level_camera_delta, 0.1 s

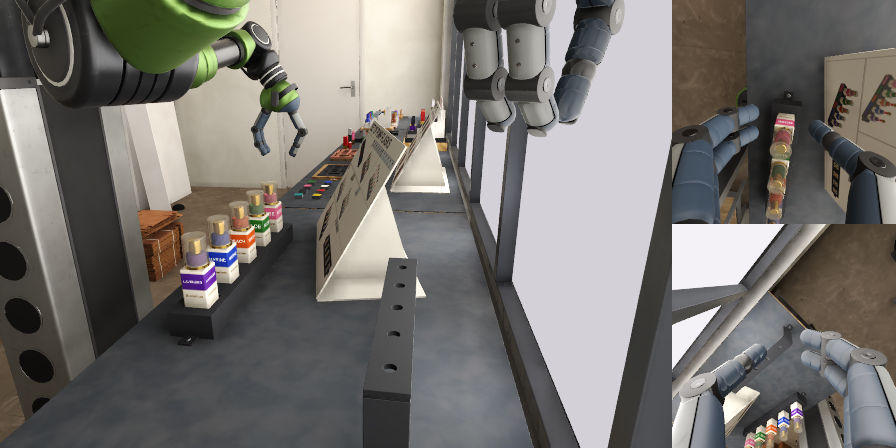R 114 16 257, 0 100 0, -77 0 -64, 33, tips 0 -26 145, 12 25 147, -12 25 146. L -137 167 1068, -8 100 3, 98 8 -18, 49, tips 0 33 145, 12 -33 147, -12 -33 147. Base. Camera 377, -1 32 95, 100 2 0

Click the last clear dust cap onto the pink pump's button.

R500500501500500500501t500500500i500501500m500500500 L510480558512500498501t500501500i500500499m500500500 B500500500
